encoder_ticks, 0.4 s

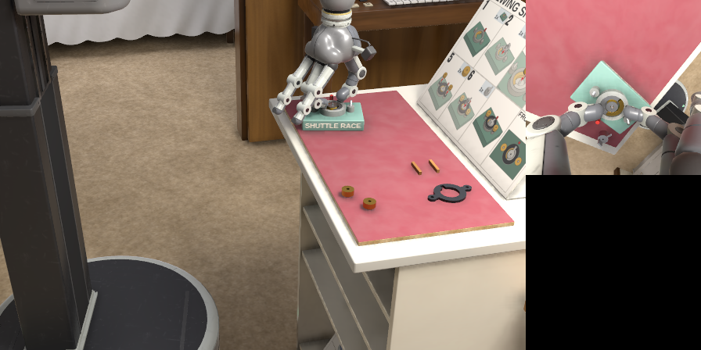R joints -47 78 -62 108 -74 -70 -75, 562 -7 56, 0 0 -100, -79 -61 0, 30, tips 0 -27 158, 30 124 157, 0 26 160, -30 124 157. Torso joints 903. Base. Camera 386 -1414 717, 2 86 -51, 100 -2 -1
1509,2940,1346,3280,1208,1249,1194,30,0,-27,158,30,124,157,0,26,160,-30,124,157,903,0,0,2048

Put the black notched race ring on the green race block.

1502,2917,1329,3291,1188,1238,1204,54,0,-39,162,30,124,157,0,38,165,-30,124,157,903,0,0,2048
